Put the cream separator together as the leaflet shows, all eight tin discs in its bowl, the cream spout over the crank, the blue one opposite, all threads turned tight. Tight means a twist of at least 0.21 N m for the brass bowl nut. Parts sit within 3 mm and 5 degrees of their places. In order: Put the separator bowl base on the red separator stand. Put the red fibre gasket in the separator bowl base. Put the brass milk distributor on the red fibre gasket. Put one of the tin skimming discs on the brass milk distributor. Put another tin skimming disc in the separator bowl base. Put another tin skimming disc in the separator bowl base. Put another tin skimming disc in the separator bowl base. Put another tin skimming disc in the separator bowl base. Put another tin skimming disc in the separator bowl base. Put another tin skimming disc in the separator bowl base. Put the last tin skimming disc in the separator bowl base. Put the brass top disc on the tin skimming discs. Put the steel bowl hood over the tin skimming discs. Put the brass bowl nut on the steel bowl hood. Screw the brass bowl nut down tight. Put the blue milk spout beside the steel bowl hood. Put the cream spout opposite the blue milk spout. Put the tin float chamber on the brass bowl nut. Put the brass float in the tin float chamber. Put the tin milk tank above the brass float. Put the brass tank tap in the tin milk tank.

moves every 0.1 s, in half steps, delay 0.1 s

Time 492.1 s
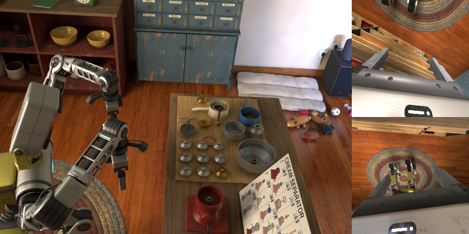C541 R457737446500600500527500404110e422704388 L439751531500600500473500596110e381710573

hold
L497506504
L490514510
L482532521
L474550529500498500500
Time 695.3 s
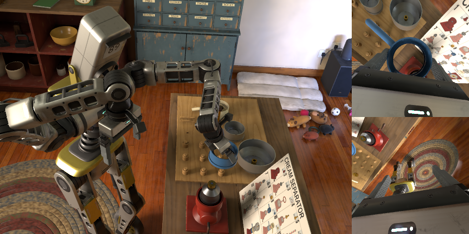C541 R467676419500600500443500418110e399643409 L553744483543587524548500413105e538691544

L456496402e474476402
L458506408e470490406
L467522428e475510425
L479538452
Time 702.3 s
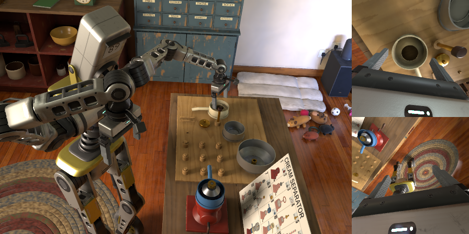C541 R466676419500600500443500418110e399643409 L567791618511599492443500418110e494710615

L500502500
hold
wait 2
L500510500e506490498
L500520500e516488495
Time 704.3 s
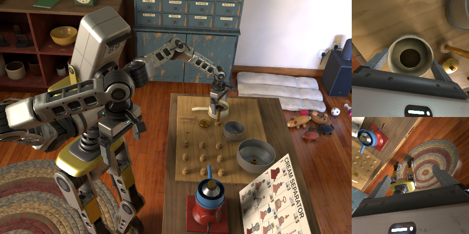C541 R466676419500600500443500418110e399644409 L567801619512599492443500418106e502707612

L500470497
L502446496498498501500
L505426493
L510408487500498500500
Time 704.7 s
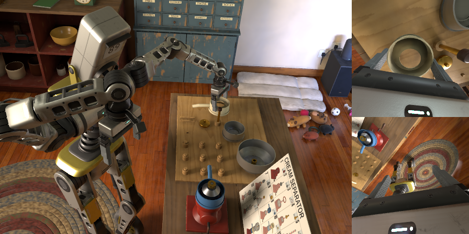C541 R467676419500600500443500418110e399644409 L568793618511599492443500418106e498707614

L516396479500496500500
L523394465500492500500
L529400453500490500500
L534408441500488500500
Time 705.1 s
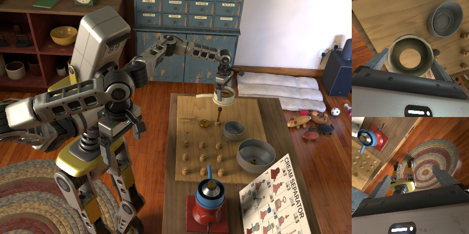C541 R466676419500600500443500418110e399644409 L571771612512599492447500415106e493705616

L535416432500486500500
L536424421500484500500
L534432413500480500500
L532442407500478500500
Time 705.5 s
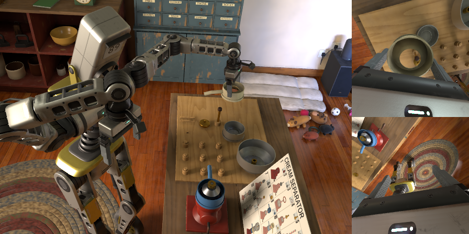C541 R466676419500600500443500418110e399644409 L579754597513599494457500410106e499703613

L530450401500476500500
L525456397498474501500
L522460394500472500500
L516464394500472500500
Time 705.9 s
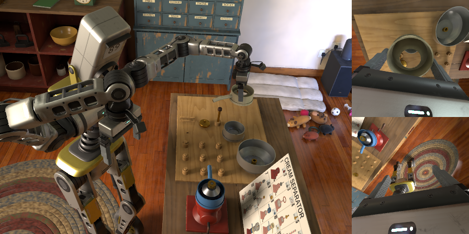C541 R467676419500600500443500418110e399644409 L585743576513599497474500403106e510700606

L511468390499470498500e546478452
L505474390499470498500e545476451
L500476389500468500500e544472443
L494480389498468501500e545476438
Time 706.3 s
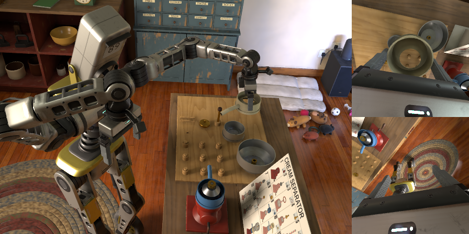C541 R466676419500600500443500418110e399643409 L587737553515599500496500400106e520696596

L491480388498466501500
L484486389498466501500
L479488388500466500500
L473488391500466500500
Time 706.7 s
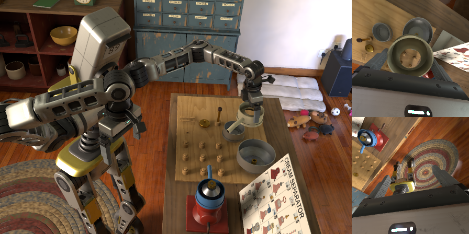C541 R467676419500600500443500418110e399644409 L584733529514599503521500402106e529691582

L468490392500466500500
L464494393500468500500
L457496393497468500500
L451498396497470500500
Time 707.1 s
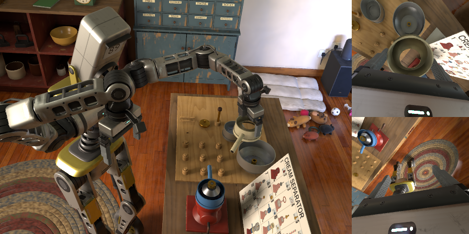C541 R467676419500600500443500418110e399644409 L577732505513599507544501410106e535688566

L448500398500470500500
L443504402500470500500
L438508406498472501500e499488423
L434512409498474501500
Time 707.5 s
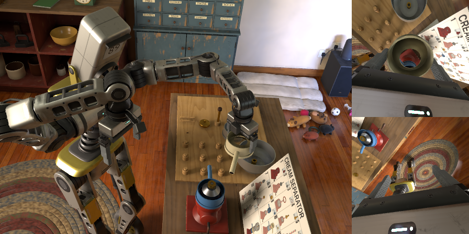C541 R467676419500600500443500418110e399644409 L565732484511599509563500422106e537687549

L431518412500476500500
L425530417500478500500
L425538427499480498500
L435554442497484500500
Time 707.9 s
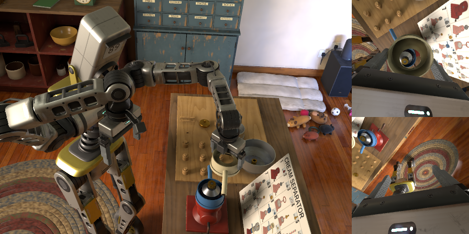C541 R467676419500600500443500418110e399644409 L550737465509599511575500434106e535686532

L449568459498488501500
L469576478
L488572492500498500500
L499554498
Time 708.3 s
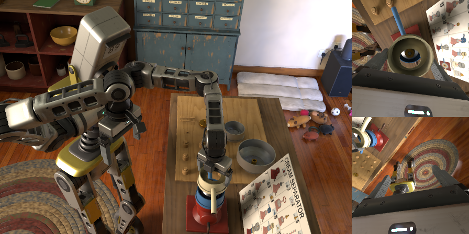C541 R467676419500600500443500418110e399644409 L541752458508599511580500440106e534692524

L500536500
L501516502
hold
hold
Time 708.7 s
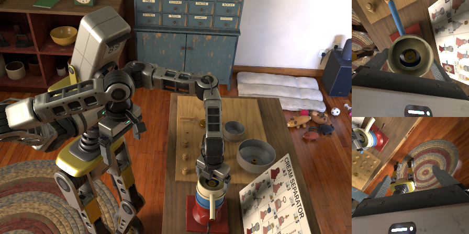C541 R467676419500600500443500418110e399644409 L541759458509599511580500440106e534697523

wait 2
L499504498
L499510498
L500516500
L500518500
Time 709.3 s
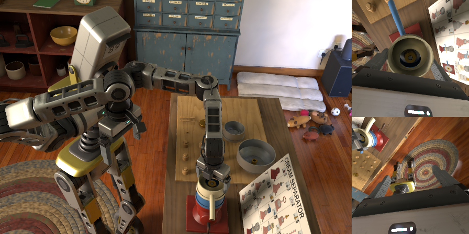C541 R466676419500600500443500418110e399644409 L541760458509599511580500440106e534697523

L500512500
hold
hold
hold
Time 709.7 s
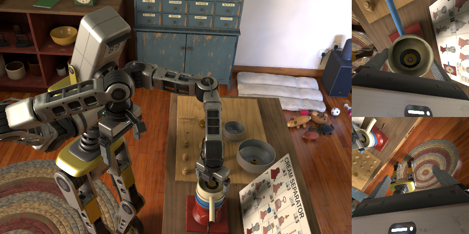C541 R466676419500600500443500418110e399644409 L541762458509599511580500440106e534698523

hold
L500500500500500500510
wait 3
L500494500
L500482500
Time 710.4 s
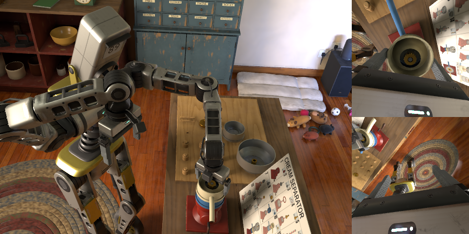C541 R466676419500600500443500418110e399644409 L541762458509599511580500440110e534698523

L501464502
L501446504
L507446518
L513462538498500501500
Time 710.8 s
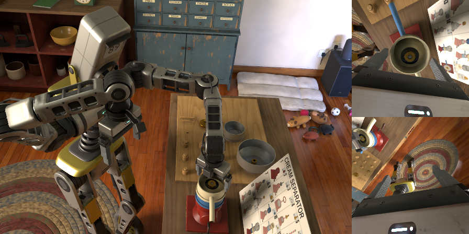C541 R466676419500600500443500418110e399644409 L541755458509599511580500440110e534695524

L522486562
L530506584498500501500
L534522596497502503500
L534530601
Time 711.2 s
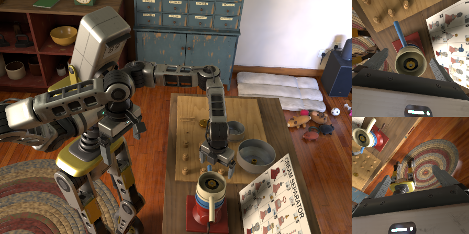C541 R466676419500600500443500418110e399644409 L545751470508599510580500440110e537693537

L535534603500502503500
L535536600498500504500
L534536599497500503500e487510591
L534536599
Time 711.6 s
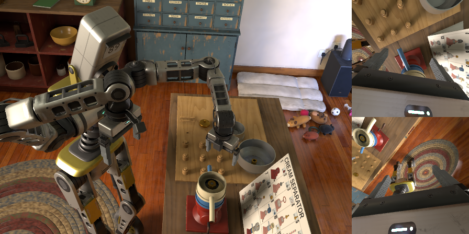C541 R466676419500600500443500418110e399644409 L553758492506599508579500439110e537697558

L534536599498502501500
L535536600497502503500
L535536600497502503500
L535534600497500503500
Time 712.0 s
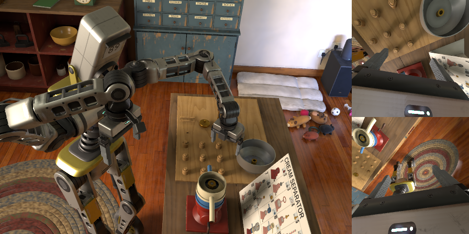C541 R466676419500600500443500418110e399644409 L560766513505600506578500438110e532700577

L535534600
L535532600498502501500
L535532600497502503500
L535532600497502503500
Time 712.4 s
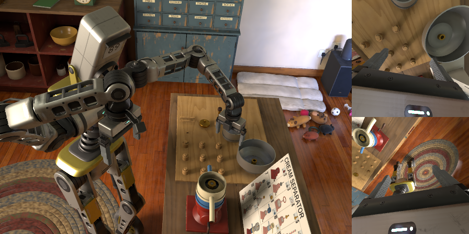C541 R466676419500600500443500418110e399644409 L568773535503600504578500437110e525702590

L535532600
L535532600498500501500
L534530599497500503500
L534532596
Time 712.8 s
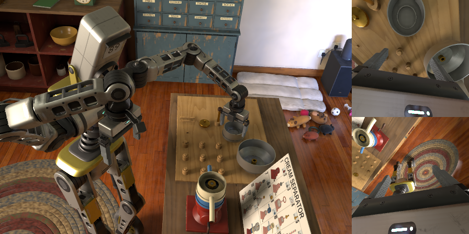C541 R466676419500600500443500418110e399644409 L575780556501600502577500437110e520703597

L529536582498502501500
L520538559
L512538534
L506534513e511502488
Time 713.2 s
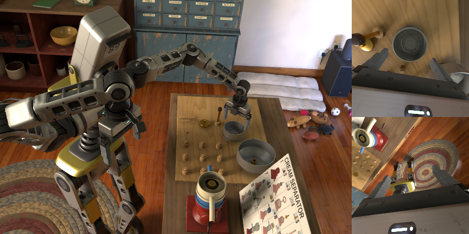C541 R466676419500600500443500418110e399644409 L581788574500600500577500436110e519705598

L503524503
hold
hold
hold
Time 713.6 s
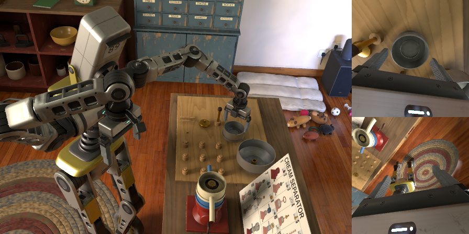C541 R467676419500600500443500418110e399643409 L582793576500600500577500436110e521706596

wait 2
L499510498
L497522500
L500532500
L500536500
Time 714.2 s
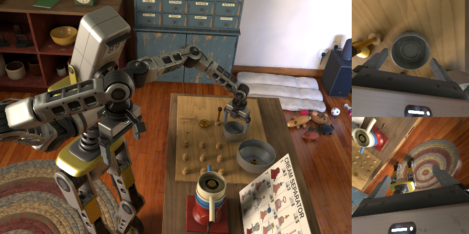C541 R466676419500600500443500418110e399644409 L582795576500600500577500436110e521706595

L500530500
L500518500
L502508499
hold
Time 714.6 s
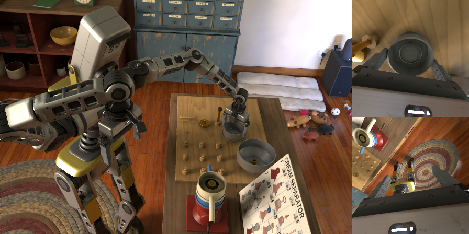C541 R466676419500600500443500418110e399644409 L582801576500600500577500436110e523708593

hold
L500498500500500500490
hold
L500500500
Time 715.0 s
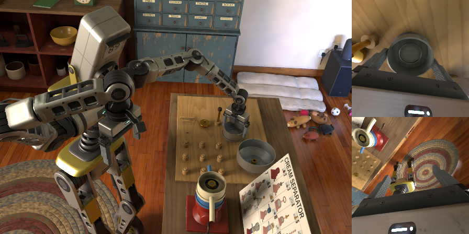C541 R466676419500600500443500418110e399644409 L582801575500600500577500436107e523709593

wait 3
L500488500
L497472497
L490452488
L480436472
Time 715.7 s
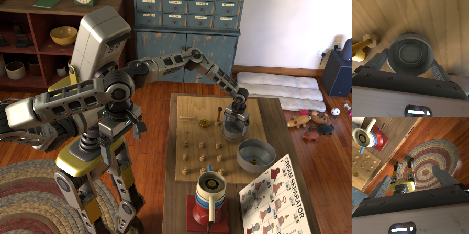C541 R467676419500600500443500418110e399644409 L582799575500600500577500436106e522708594

L468428454
L459428438
L456434425
L454438416
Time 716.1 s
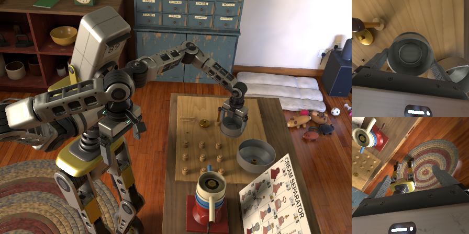C541 R466676419500600500443500418110e399643409 L575784566501600500577500436106e517703600

L455442413
L453446411
L457450409
L458452408
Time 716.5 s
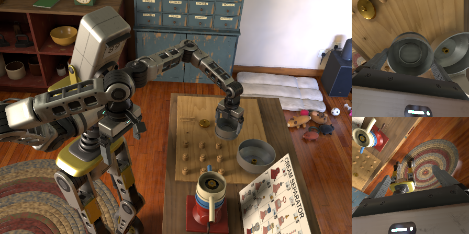C541 R466676419500600500443500418110e399643409 L566772548501600500577500436106e517702600

Re498500501 L461452405e532486461
L461454405e536480452
L463454404
L464458403
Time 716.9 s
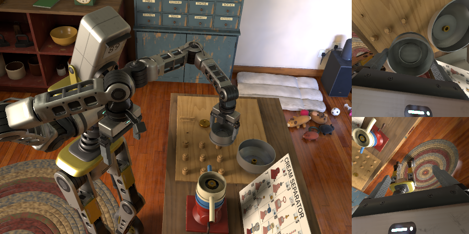C541 R466676419500600500443500418110e399643409 L557761528501600500577500436106e524699592

L467458400
L467458400
L469458399
L471460398
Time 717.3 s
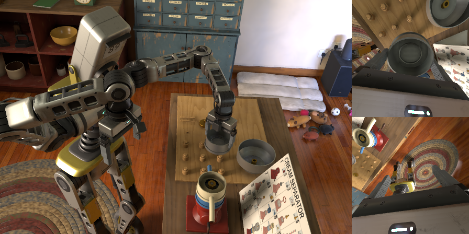C541 R467676419500600500443500418110e399643409 L550752507500600501577500436106e532696577

L475462397
L476466395e514472401
L478468394e507474398
L481472394
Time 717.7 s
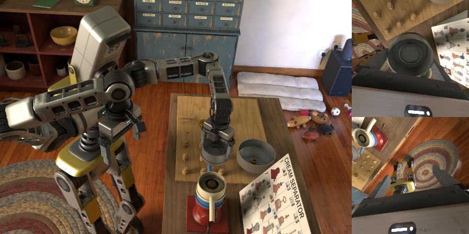C541 R467676419500600500443500418110e399644409 L544744485500600501577500436106e537691556

L485484396
L488498406
L493518431
L499534457
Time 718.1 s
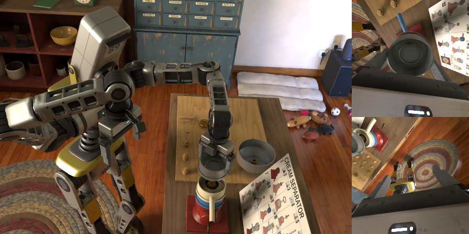C541 R466676419500600500443500418110e399643409 L540741463500600501577501436106e536689535

L502540483
L502532496
L500516500
L500504500
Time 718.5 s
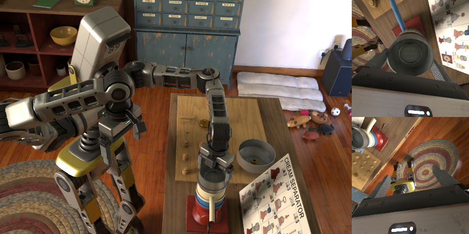C541 R467676419500600500443500418110e399644409 L540748457500600500577500436106e535693529

hold
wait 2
L501504502
L501510502
L500516500
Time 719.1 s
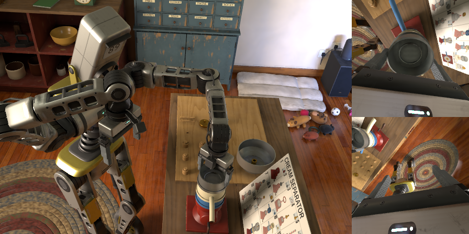C541 R466676419500600500443500418110e399644409 L540749457500600500577500436106e536693529

L500516500
L500512500
hold
hold
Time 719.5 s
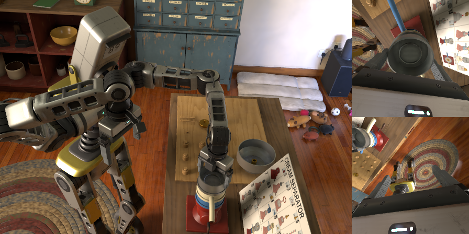C541 R467676419500600500443500418110e399644409 L540752457500600500577500436106e536694529

hold
hold
L500500500500500500510
hold
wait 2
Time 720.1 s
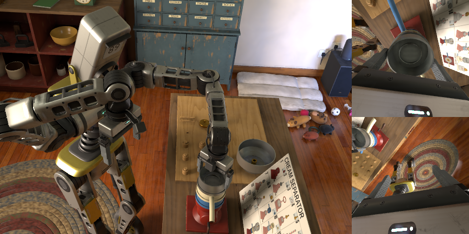C541 R466676419500600500443500418110e399644409 L540752457500600500577500436110e536695529

L500494500
L500482500
L500462503
L499446506
L501444520
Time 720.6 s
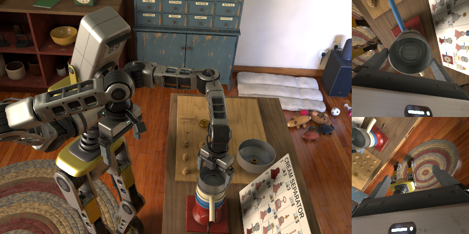C541 R467676419500600500443500418110e399644409 L540748457500600500577500436110e536693529

L501456546
L504478574
L504500597
L505516607500500500460
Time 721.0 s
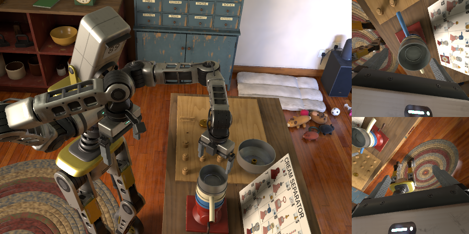C541 R466676419500600500443500418110e399644409 L541739467500600500577500436110e537689539

L505526610500500500460
L503532608501500502460
L503534608501500502460
L505536607e473516600
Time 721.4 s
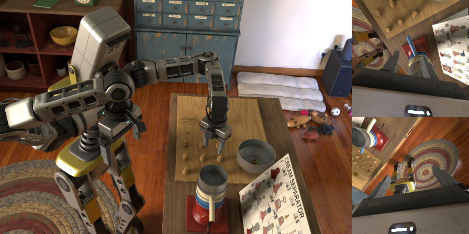C541 R466676419500600500443500418110e399644409 L542744490501600500577499436054e536692562

L505538607e464518599
L504540606e456518598
L505542607
L505540604
